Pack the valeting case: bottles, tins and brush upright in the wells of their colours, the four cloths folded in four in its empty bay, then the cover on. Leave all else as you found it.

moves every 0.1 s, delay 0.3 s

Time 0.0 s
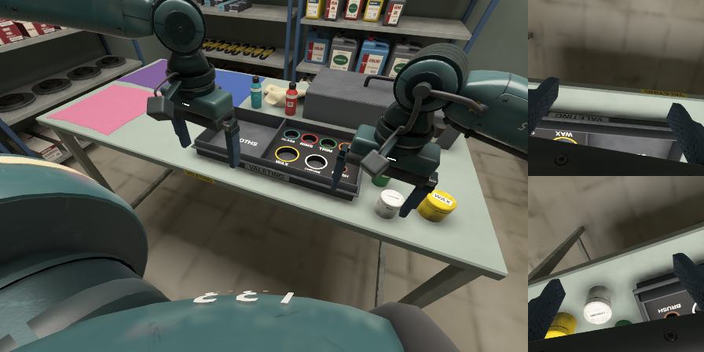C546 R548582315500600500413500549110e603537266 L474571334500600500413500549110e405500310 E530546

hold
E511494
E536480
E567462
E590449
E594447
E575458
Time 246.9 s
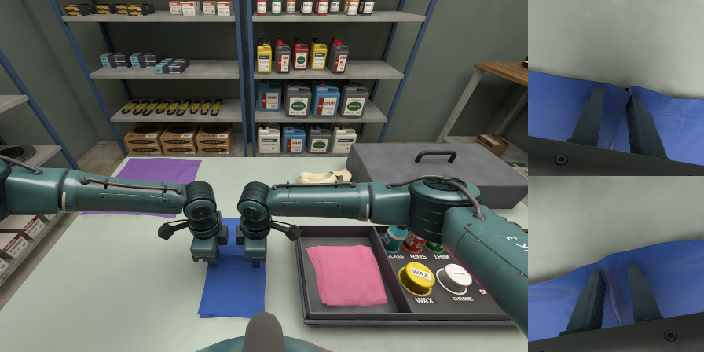C540 R496636328500600500501500400024e567563308 L469634328500600500500500600024e406549301 E500540

hold
R500501500500500500493 L499502500499500501493
hold
R500502501500500500497 L499502500500500500497
hold
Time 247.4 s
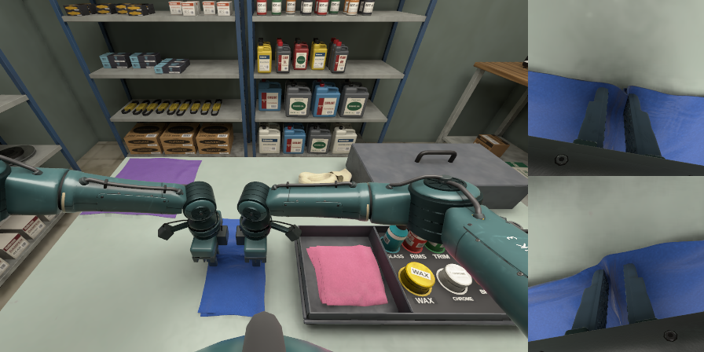C540 R496636328500600500501500400013e567563308 L469634328500600500500500600014e406549301 E500540

R500501500500500500504
hold
R500502500500500500497 L499503500500499500497
L499503500500499500497
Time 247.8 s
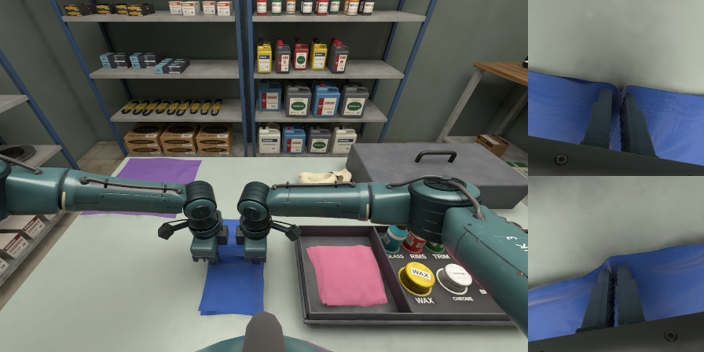C540 R496636328500600500501500400006e567563308 L469634328500600500500500600011e406549301 E500540

R501501500500500500497
hold
L499503500500500501497
hold
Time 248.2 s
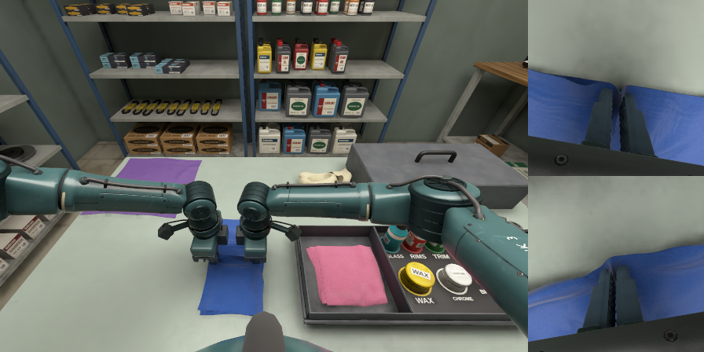C540 R496636328500600500501500400003e567563308 L469634328500600500499500600010e405549301 E500540

L499503500500500500497
R500502501500500500504 L499503500499500500504
L499503499499500500504
hold
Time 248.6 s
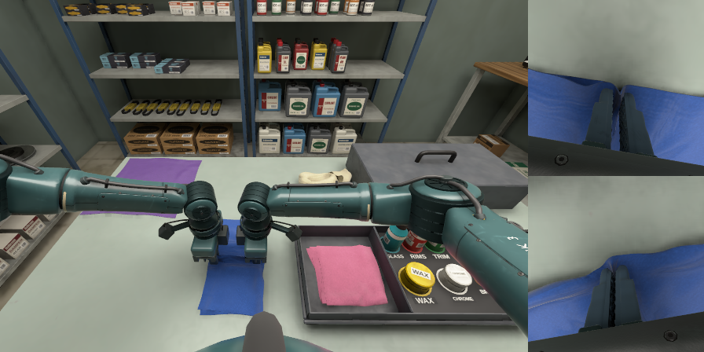C540 R496636328499600500501500400002e567564308 L469634328500600500500500600008e406549301 E500540

R500501500
L498503500
hold
hold
hold
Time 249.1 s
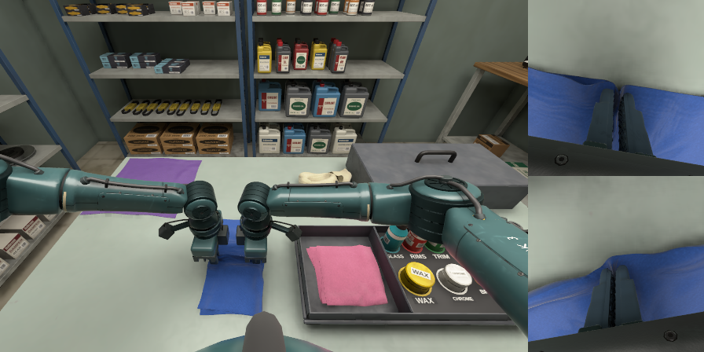C540 R496636328499600500501500400003e567564308 L469634328500600499500501600008e406549301 E500540

R500495500 L499496500
R500488500 L499489500
R500479500500500499500 L499480500500500500504
R500474500e502483504 L499474500e496484499
R501472500 L499472500
R501472500 L500472500500499501500
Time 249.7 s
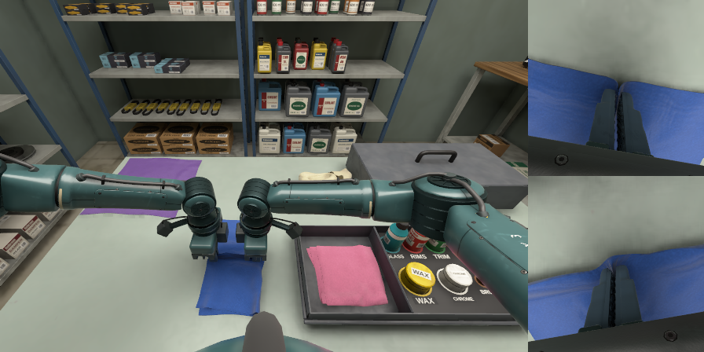C540 R496631328500600500501500400003e568561309 L469629328500600499500501600005e404546300 E500540

R501472500 L500472501
R500472500 L500472501
R500472500 L500472500
R500472500 L499472500500500500500
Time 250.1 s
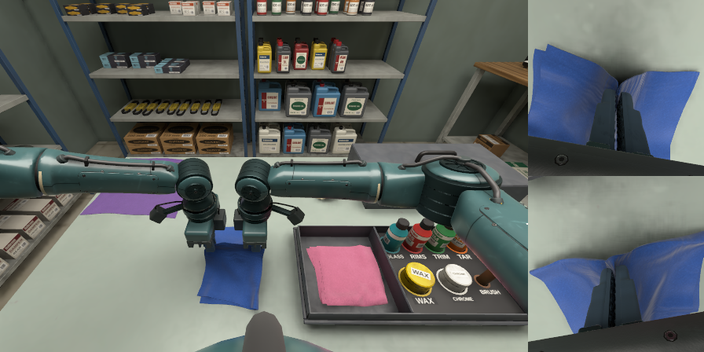C540 R496619328500600500501500400003e569555310 L469617328500600499499501600005e403540300 E500540

R500473500 L500472500e497484497
R500473500 L500473501e497485497
R501472499 L500473501e498485497
R500472500 L500472500
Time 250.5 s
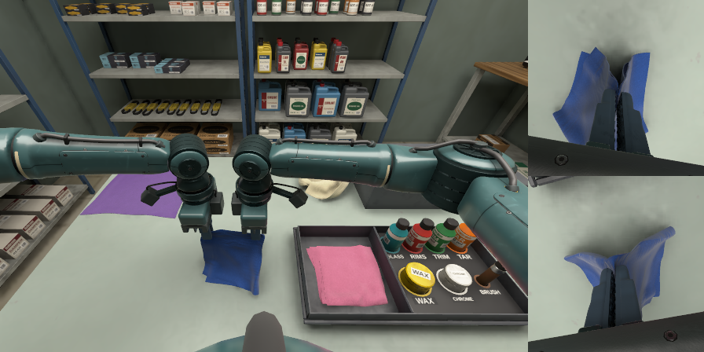C540 R496607328500600500501500400003e569549311 L469605328500600500499500600005e401534299 E500540

R500473500 L500472500
R500474500e499483501 L500474500500499500500
R500479500 L500479501
R500486500 L500486500
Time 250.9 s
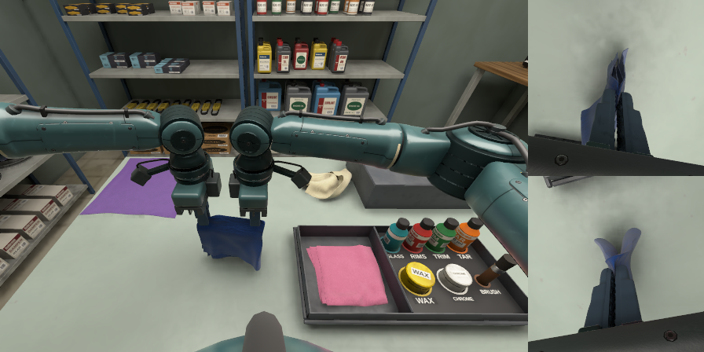C540 R496594328500600500501500400003e569543311 L469592328500600500500500600005e401528297 E500540

R500493500 L500493500
R500498500
hold
hold
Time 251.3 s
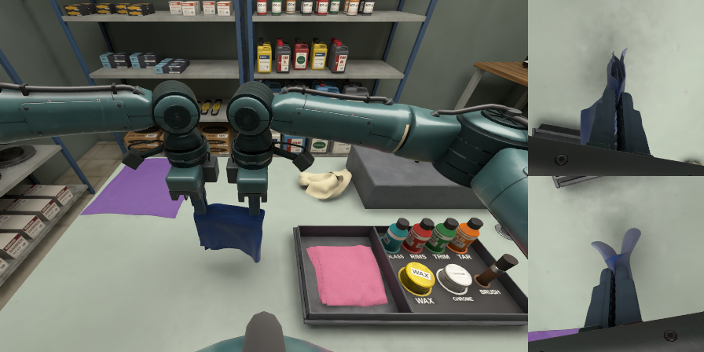C540 R496588328500600500501500400003e569539311 L469586328500600500499500600005e401525297 E500540

hold
hold
hold
hold
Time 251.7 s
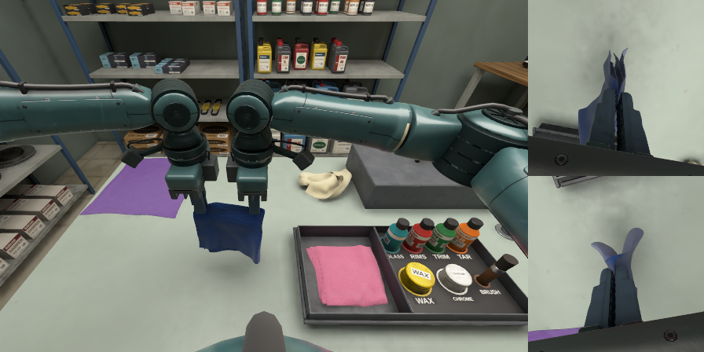C540 R496588328500600500501500400003e569539311 L469586328500600500499500600005e401525297 E500540

hold
hold
hold
hold
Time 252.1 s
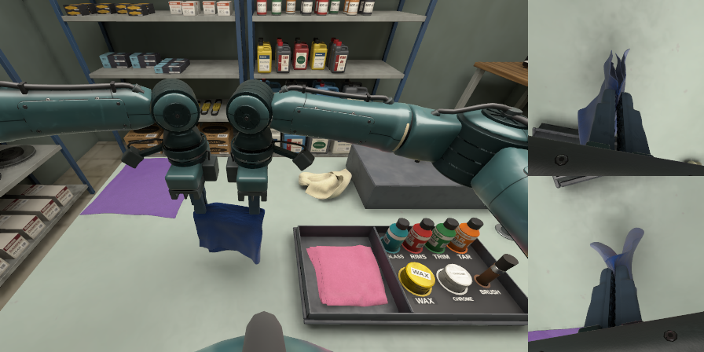C540 R496588328500600500501500400003e569539311 L469586328500600500499500600005e401525297 E500540

hold
hold
hold
hold
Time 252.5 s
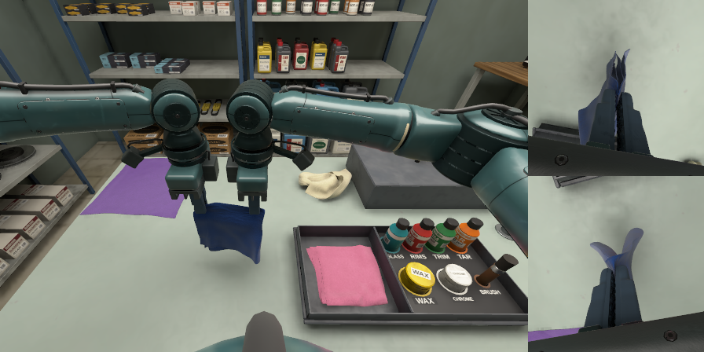C540 R496588328500600500501500400003e569539311 L469586328500600500499500600005e401525297 E500540

hold
hold
hold
hold
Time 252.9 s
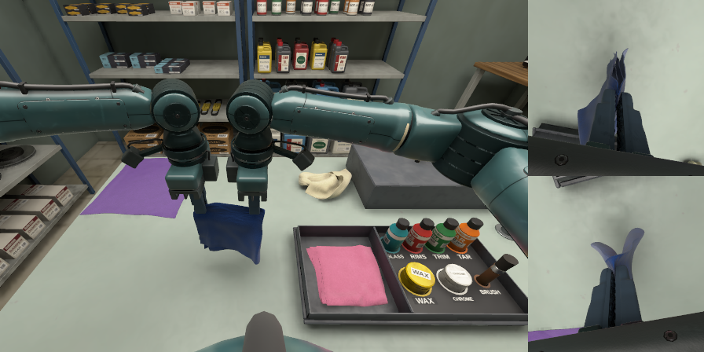C540 R496588328500600500501500400003e569539311 L469586328500600500499500600005e401525297 E500540

hold
hold
hold
R506500503501500499500 L505500503502500500500
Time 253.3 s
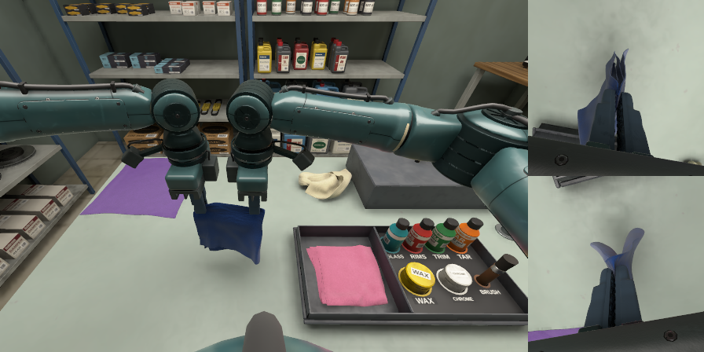C540 R496588328500600500501500400003e569539311 L469586328500600500499500600005e401525297 E500540

R512499507502500499500 L511499507503500500500
R520498511504500500500 L520498511504500500500
R527497515505500500500 L526498515505500501500
R533497519506500500500 L533498519506501501500
R537497522507500500500 L537497521507500500500e534494514
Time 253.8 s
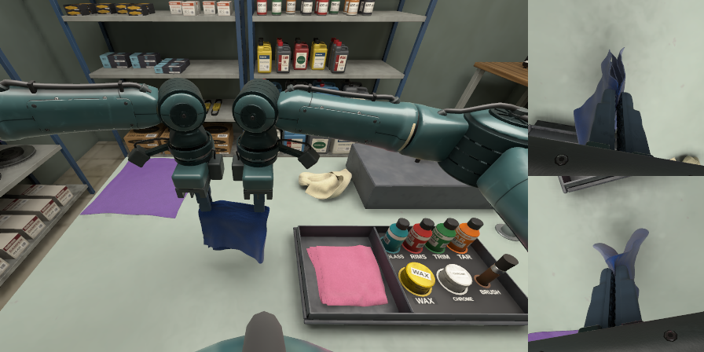C540 R501587330500600503501503400003e573538311 L473585330500600503499497600005e405525299 E500540

R540497523507500500500 L539497522508500499500e537494513
R540497522507500499500 L540497521508500500500
R540498521506500499500 L540499521507500500500
R541500520504500500500 L541500520505501500500
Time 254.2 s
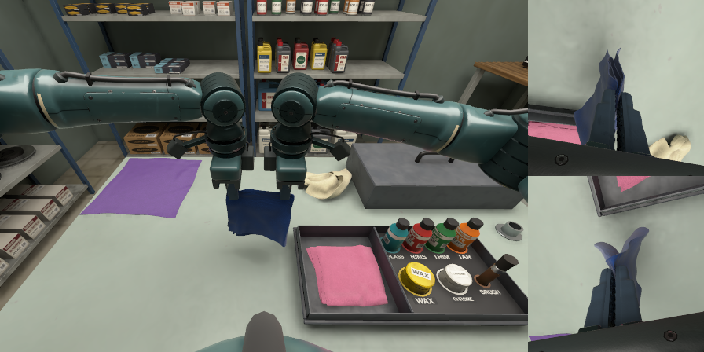C540 R516586339500599513501513401003e587538307 L489584339500599513499487599005e419523305 E500540

R541501519503500500500e526499485 L541501520504501500500
R542501519503500499500 L542501519503500500500
R542500519503500499500 L541501518503500499500e544503501
R541501519503500500500 L541501519504500499500
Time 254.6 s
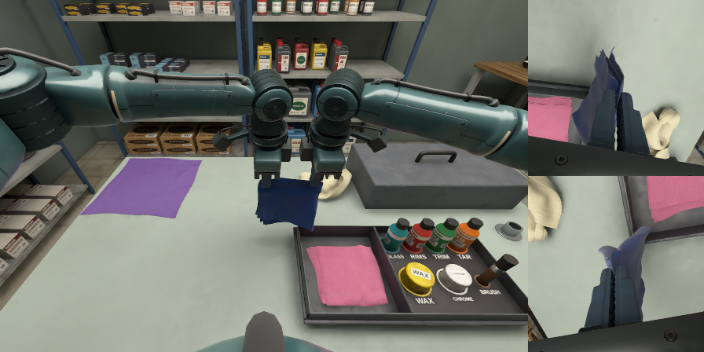C540 R534586348500598520501520402002e599538301 L506584348499598520500480598005e437524309 E500540

R540502518503500500500 L540502519504500500500
R538504517503500500500 L538505517503500500500
R530512513 L530512513503500500500
R521520506 L521520507
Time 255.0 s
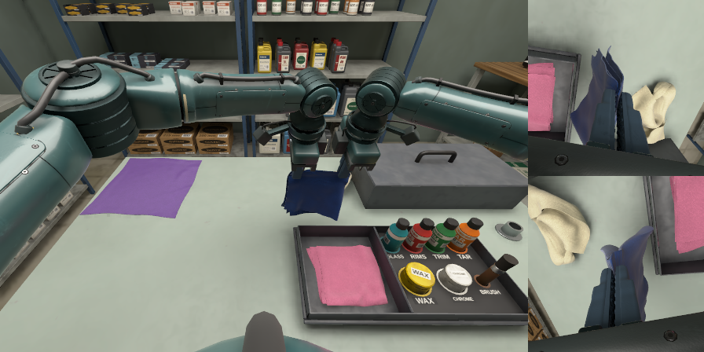C540 R552586356500597524501524403002e608539294 L524585356500597524499476597005e457527309 E500540

R513524497501500499500 L513524498
R507522489 L507523489
R503516481 L503516480e492500502
R501510476 L500510476
